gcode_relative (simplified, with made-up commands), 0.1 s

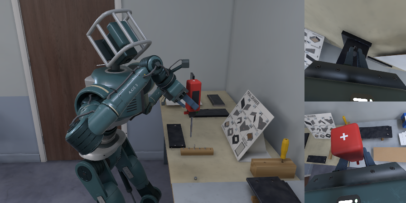R 429 -191 473, 58 42 -70, 58 -81 0, 42. L 168 745 66, 75 19 -63, -39 90 -20, 12. Base. Camera 617 -1070 829, -33 87 -36, 93 36 -1

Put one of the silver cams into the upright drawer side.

T1 G91 G1 X0.0 Y0.0 Z0.0 A0.0 B0.0 C0.0 S32.0
T2 G91 G1 X3.9 Y-0.7 Z-8.7 A0.0 B0.0 C-0.3 S0.4
